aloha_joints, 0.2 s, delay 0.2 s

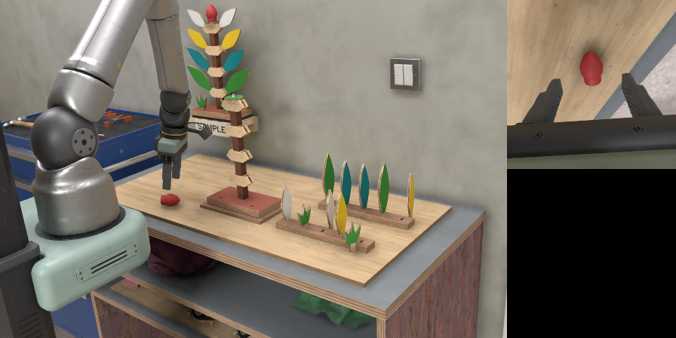R joints -5 38 20 119 -4 26 -95, 429 197 87, -9 16 -98, -86 -51 0, 69. Torso joints 558. Base. Camera -467 -902 593, 70 63 -33, 65 -76 -8
[-0.081, 0.662, 0.353, 2.078, -0.078, 0.462, -1.663, 0.63, 0.558, 0.000, 0.000, 0.000]

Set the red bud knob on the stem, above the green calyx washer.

[-0.137, 0.766, 0.312, 2.057, -0.113, 0.383, -1.634, 0.53, 0.558, 0.000, 0.000, 0.000]
